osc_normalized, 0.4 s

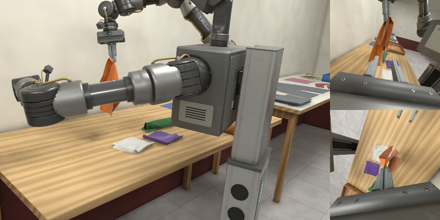R 522 -20 1170, -24 13 -96, 90 39 -17, 2. L 540 164 1059, -21 -98 -7, -98 21 0, 35. Base. Camera -280 1061 1346, 42 -86 -28, -89 -46 7

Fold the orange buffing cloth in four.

[0.000, 0.000, 0.000, 0.000, 0.000, 0.000, 1.00, -0.039, -0.280, 0.003, -0.002, 0.001, -0.109, 0.36, 0.000, 0.000, 0.000]
